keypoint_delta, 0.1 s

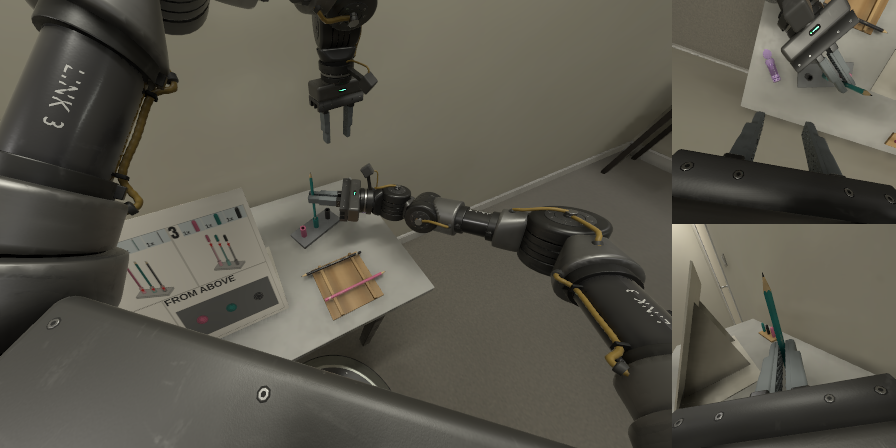R -59 414 417, -99 1 10, 10 0 99, 6. L 2 295 515, 1 100 -1, -86 0 -52, 46. Base. Head 14 52. Camera 550, 0 78 62, 100 0 0

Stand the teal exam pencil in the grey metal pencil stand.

R500506500501500506499500495 L500500500 B500500500
